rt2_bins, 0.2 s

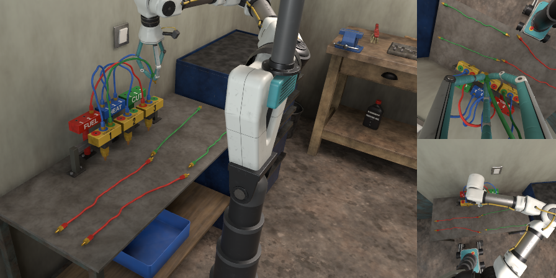R 496 -230 334, 6 -18 -98, 8 98 -18, 8, tips 0 -9 198, 9 6 198, -9 6 198. Base. Camera -289 876 929, 38 -76 -53, -87 -49 8

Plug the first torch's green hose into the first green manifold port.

0 143 147 157 127 128 154 228 128 128 128 128 128 128 128 128 128 128 128 128
